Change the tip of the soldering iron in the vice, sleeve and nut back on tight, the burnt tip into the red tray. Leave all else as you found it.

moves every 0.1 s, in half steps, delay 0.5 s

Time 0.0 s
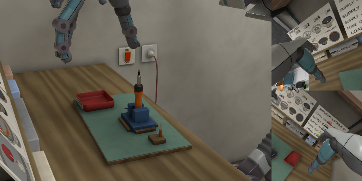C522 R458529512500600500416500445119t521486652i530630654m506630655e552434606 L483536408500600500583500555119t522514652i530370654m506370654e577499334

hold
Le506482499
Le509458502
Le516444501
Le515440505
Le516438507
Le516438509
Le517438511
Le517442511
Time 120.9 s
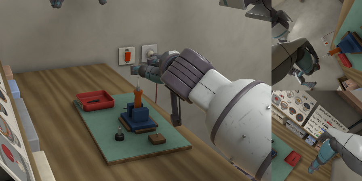C522 R458529512500600500416500445119t521486652i530630654m506630655e552434606 L501565468423515562438500422000t525453633i528433635m509444578e605584343

hold
hold
hold
hold
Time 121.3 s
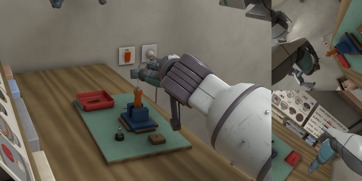C522 R458529512500600500416500445119t521486652i530630654m506630655e552434606 L501568468423515562438500422000t525453633i528433635m509444578e606584343

hold
L500502500
L500508502
L498512502
L498512500
L500510500
L502510500
L500512500
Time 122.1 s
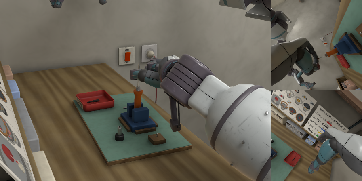C522 R458529512500600500416500445119t521486652i530630654m506630655e552434606 L501569468423515562438500422000t525453633i528433635m509444578e606585343

L500512500
L500510500
L500510500
L500508500
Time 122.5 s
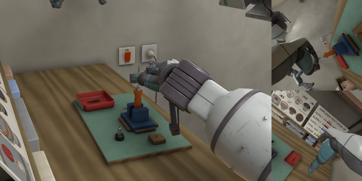C522 R458529512500600500416500445119t521486652i530630654m506630655e552434606 L500571468423515562438500422000t525453633i528433635m509444578e607586344

L500498500
hold
hold
hold
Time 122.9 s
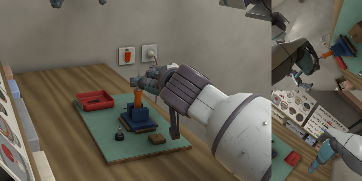C522 R458529512500600500416500445119t521486652i530630654m506630655e552434606 L500573468423515562438500422000t525453633i528433635m509444578e608588345

hold
hold
Lt500498499i500503498
L500500500500498500500t500499500i500501500
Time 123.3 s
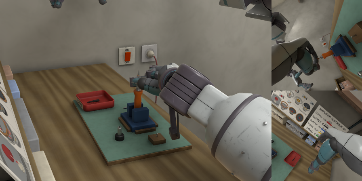C522 R458529512500600500416500445119t521486652i530630654m506630655e552434606 L500573468423516562438500422000t524453633i528433635m509444578e608588345

Lt500501500i500499500
hold
Lt500502500i500499500
Li500498500m500500501
